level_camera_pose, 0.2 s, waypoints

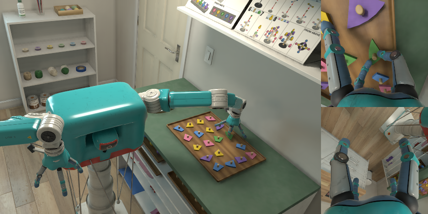R -278 772 650, 0 100 0, 87 0 49, 126, tips 0 -73 123, 72 0 123, 0 72 123, -72 0 123. L 520 1058 1315, 1 100 1, 48 -1 88, 21, tips 0 17 123, 94 0 110, 0 -17 123, -92 0 112. Base. Camera 1094, 5 57 82, 100 -9 0
R431693413500600500587500549126t500500500i500500500m500500500r500500500 L630765579501600501548499588021t500500500i500500500m500500500r500500500 B500500500

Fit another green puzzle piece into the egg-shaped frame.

R431693412 L630766579501600500548499588010t500496500i502500498m500505500r496500496
